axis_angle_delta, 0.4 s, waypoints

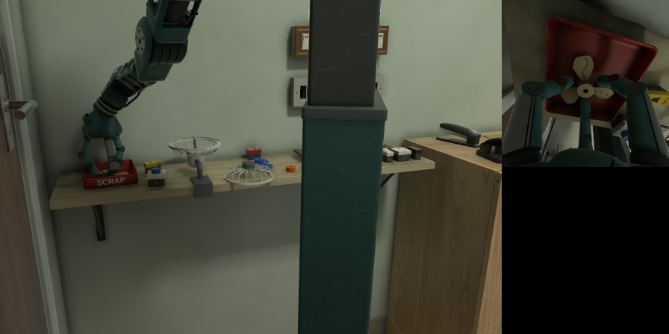R 492 -313 30, 0 0 -100, -96 -29 0, 44, tips 0 -30 153, 26 15 152, -27 15 152. Base. Camera -126 700 365, 21 -94 -28, -98 -21 -1

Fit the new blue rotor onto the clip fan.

position: -11.3 -5.1 9.6; rotation: -0.65 -0.41 -0.64 23.4; gripper: 4.4; thumb: 0.0 0.0 0.0; index: 0.0 0.0 0.0; middle: 0.0 0.0 -0.1
base: 0.0 0.0 0.0
